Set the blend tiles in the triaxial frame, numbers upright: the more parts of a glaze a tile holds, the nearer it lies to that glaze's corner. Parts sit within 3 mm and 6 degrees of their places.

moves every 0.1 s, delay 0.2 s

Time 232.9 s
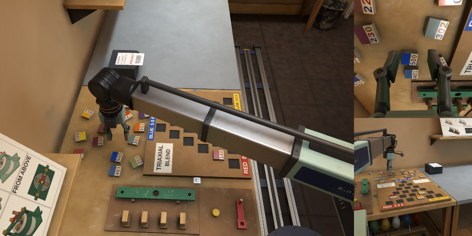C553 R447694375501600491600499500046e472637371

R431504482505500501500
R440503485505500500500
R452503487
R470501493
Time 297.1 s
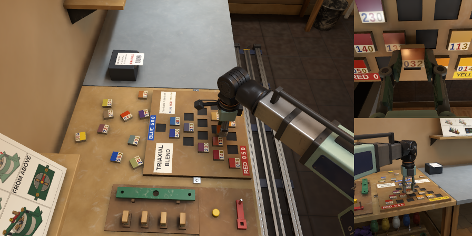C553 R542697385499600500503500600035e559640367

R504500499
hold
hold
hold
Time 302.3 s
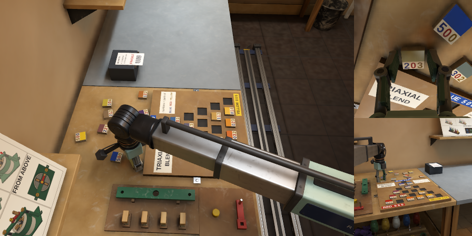C553 R464707358500600500449500586045e487648347

hold
hold
R500490500500500500491
R500479501
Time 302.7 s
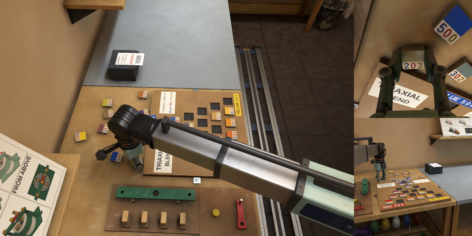C553 R464707358500600500449500586035e486648347

R503470504500501500500
R509468508500503500500
R521476520500506500500
R534485531500509500500
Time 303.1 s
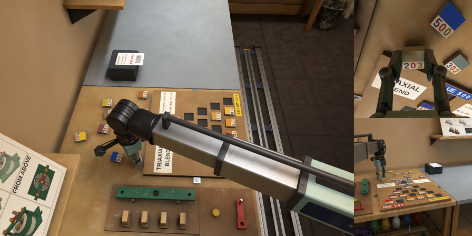C553 R464700359500600500449500586035e487644347

R545493542500512500500
R551496548500514500500
R553497550500515500500
R554498551500515499500
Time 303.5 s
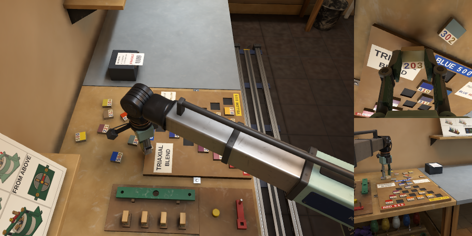C553 R475695369499600500459500591035e495638355

R554500551500515499500
R555502551500515499500
R555504551500515500500
R555505551500515500500
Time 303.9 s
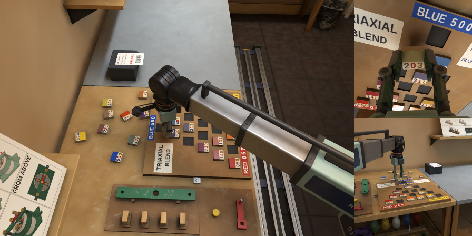C553 R493694386500600500475500597035e511638369

R554506551501515500500
R552507549501514499500
R546507543501513499500
R537507534500510499500
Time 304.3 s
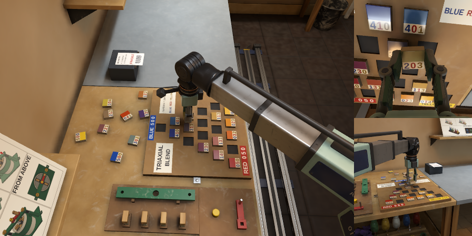C553 R511696402499600500492500600035e527639383

R523504522500507500500
R511502511500503500500
hold
R501500500
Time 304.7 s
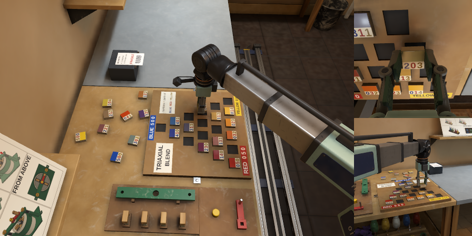C553 R523698413500600500503500600035e539641394

hold
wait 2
R499508500
R499515500
R499518500
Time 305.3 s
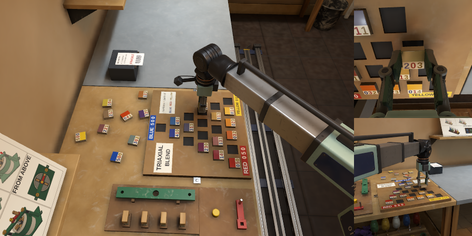C553 R523698413500600500503500600035e539641394

R500515500
R500509500
R500505500500500500510
R500502500500500500507
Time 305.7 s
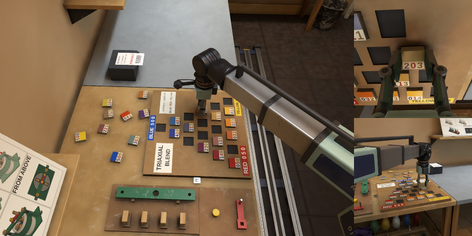C553 R523703413500600500503500600035e539645394

hold
hold
hold
hold
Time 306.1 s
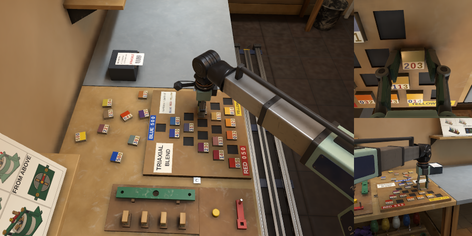C553 R523704413500600500503500600042e539646394

R500492500
R499484500
R495478500
R489477501500499500503
R474483503
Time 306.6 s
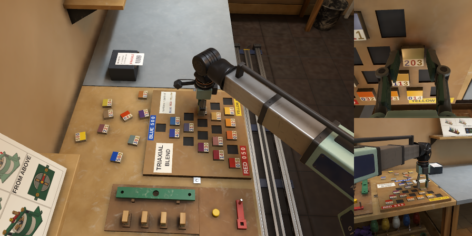C553 R523701413500600500503500600042e539645394

R459489505
R446495507500499500500
R438497508
R435498508500498500500
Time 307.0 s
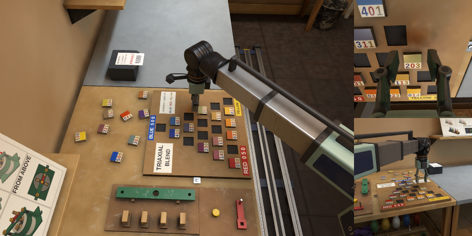C553 R514696414500600500502500600045e533639395

R434498507
R434499507500498500500
R434500507
R435501508500498501500
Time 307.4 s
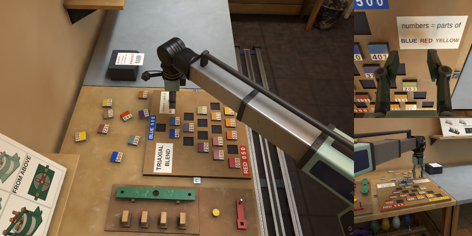C553 R493695417500600500501500600045e513638399

R434502508
R435503508500498501500
R434503507
R434505508500498500500
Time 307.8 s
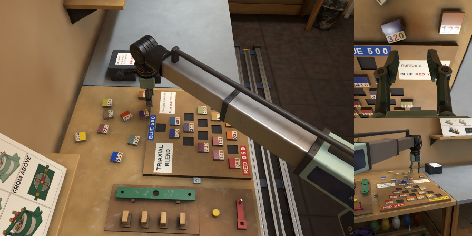C553 R471695420500600500499500600045e493639403

R434505508
R435507508
R436507507500499500500
R444506506
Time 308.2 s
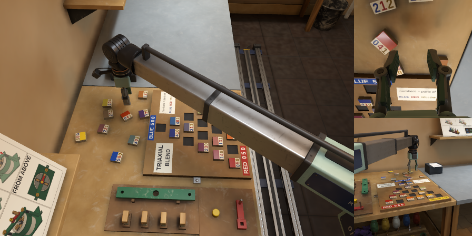C553 R449697423500600500497500600045e472640407

R455505505500498500500
R473503503
R487501501
hold
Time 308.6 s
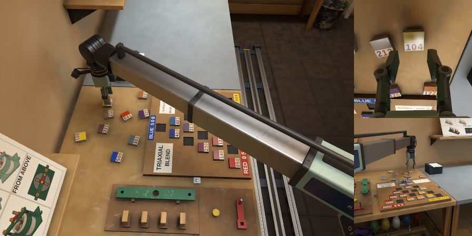C553 R431699425501600500495501600045e453642410

hold
hold
R500511500
R500521501
R500524501
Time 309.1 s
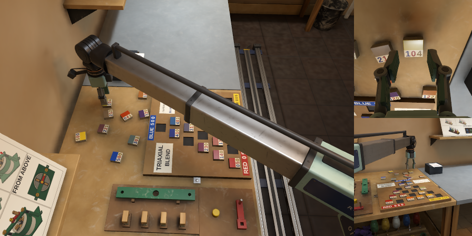C553 R430699425500600500495500600045e450642410

R500519501
R500510500
hold
hold
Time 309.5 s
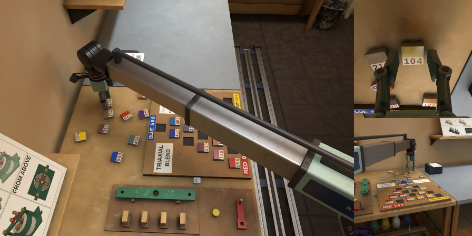C553 R430705425500600500495500600045e450648411

R500500500501500501482
hold
hold
hold
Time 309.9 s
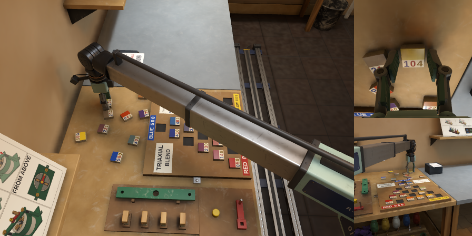C553 R429707425500600500495500600045e450649411

hold
hold
R500500500499500500491
hold
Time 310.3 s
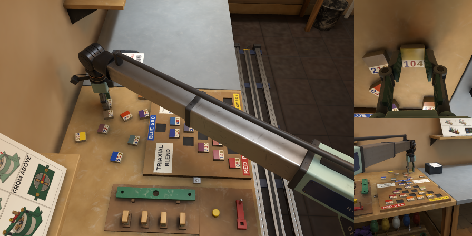C553 R430707425499600500495500600035e450649410

hold
hold
R500490500
R501479500
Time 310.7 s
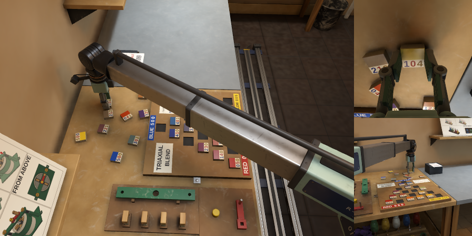C553 R429707425499600500495500600035e450649411

R505469499
R512468499501501500500
R527476499
R543486498
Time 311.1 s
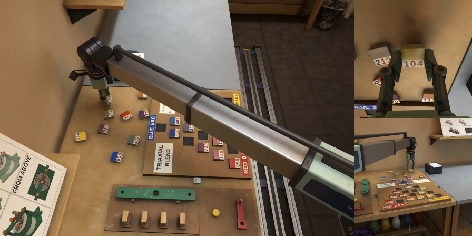C553 R430700425499600500495500600035e450644411

R556494498500501500500
R563497497
R566497497499502499500
R568497497
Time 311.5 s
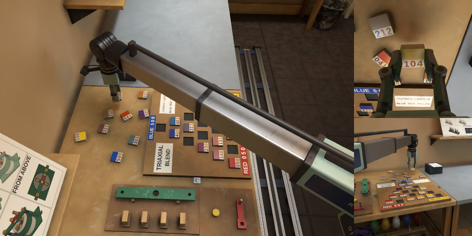C553 R444695424499600500496500600035e462638409

R568498497500502499500
R568499498
R568500497500502500500
R568500497
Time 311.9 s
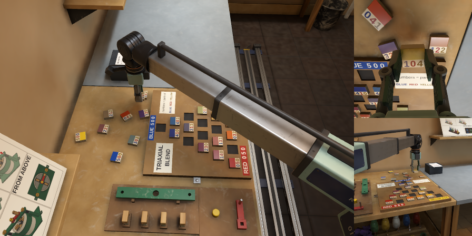C553 R467694423500600500498500600035e483638407

R567501497
R567502497500501500500
R567503497500502499500
R568504497
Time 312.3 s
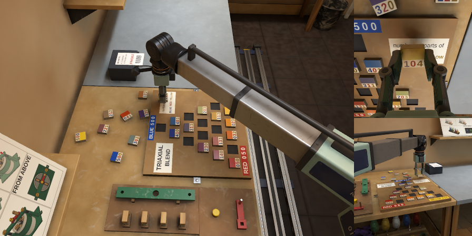C553 R489694422499600500500500600035e504638405

R568504497500502499500
R568505497
R568505497500501500500
R566506497500501500500
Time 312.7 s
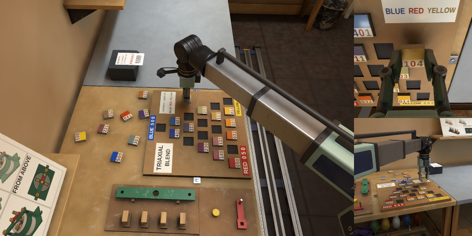C553 R511696421500600500502500600035e525639403

R557505498
R546505498500501499500
R529503499500501499500
hold
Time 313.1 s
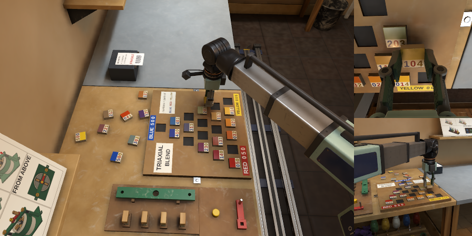C553 R532698420499600500503500600035e545640400

hold
hold
hold
R500508500
R500515500
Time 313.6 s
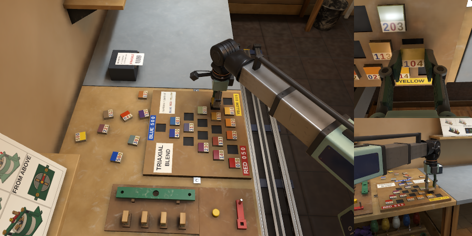C553 R538698420500600500503500600035e552641399

R500518500
R500514500
R500509500
R500505500500500500510
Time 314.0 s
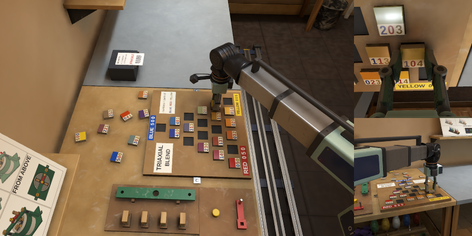C553 R538702420500600500503500600035e552644399

R500502500500500500507
hold
hold
hold
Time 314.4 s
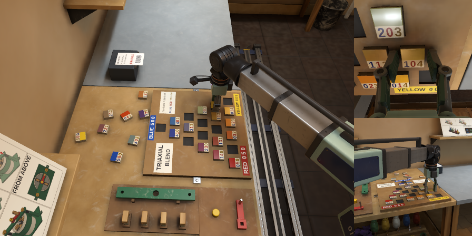C553 R538704420500600500503500600043e552646400

hold
R500492500
R499484500
R495478501
R488478503500500500504
R473483506
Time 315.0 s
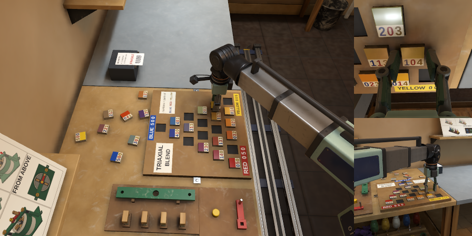C553 R538702420500600500503500600042e552644399

R458489509
R445494512
R437497514
R435498514
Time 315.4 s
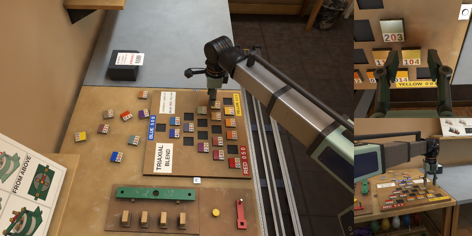C553 R531696422500600500504500600046e545639401

R433499514
R433500514
R433502514
R433504514
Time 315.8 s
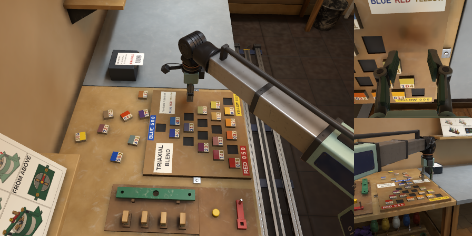C553 R510695426501600500503500600046e525638407

R434506514
R434507514
R435508514
R443508512
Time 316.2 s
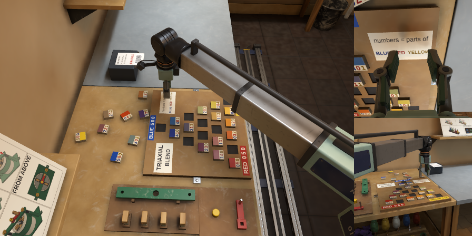C553 R487696431501600500503500600046e504639413

R454507510
R472504506
hold
R496500501
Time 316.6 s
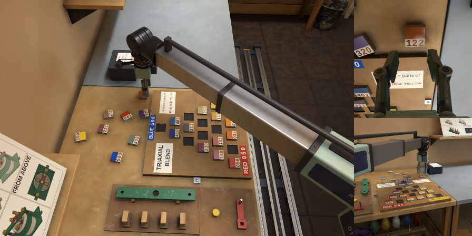C553 R468699435501600500504500600046e486642418

hold
hold
R501511500
R501520500
